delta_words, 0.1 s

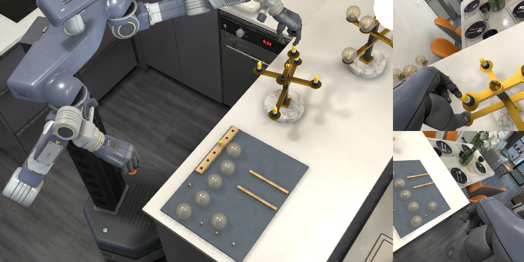R -296 1203 776, 0 100 0, 99 0 -16, 24, tips 15 20 125, 15 74 126, 6 44 75, -10 40 66, -21 40 59. L 244 1312 1360, 1 100 -2, -95 2 30, 16, tips 15 -25 125, 15 -68 126, 6 -44 74, -10 -40 66, -22 -40 59. Base. Camera 1614, -6 80 59, 100 8 0

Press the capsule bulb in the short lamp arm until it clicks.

R right 0 tipaway 0t501501500i499500500m500500500r500499500l500500500 L left 1 down 7 tipaway 0 open 1t500500500i500500500m500500500r500500500l500500499 B500500500
